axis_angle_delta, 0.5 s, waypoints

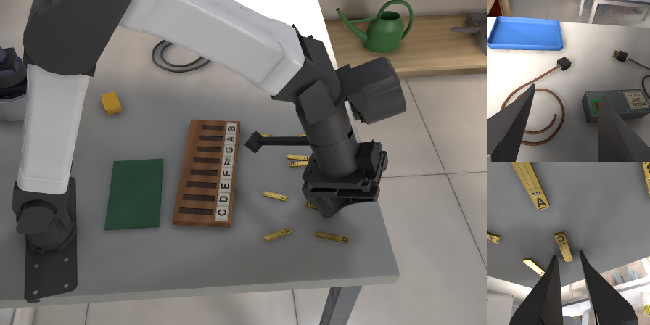R 463 -356 14, 33 -24 -91, 58 81 0, 26. L 279 342 112, 85 -33 -40, -38 -92 -5, 75. Camera 249 -724 603, 14 62 -77, 97 -23 -1

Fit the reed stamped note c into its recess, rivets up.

right position: 0.1 0.0 0.0; rotation: 0.22 -0.96 -0.19 0.3; gripper: 0.4
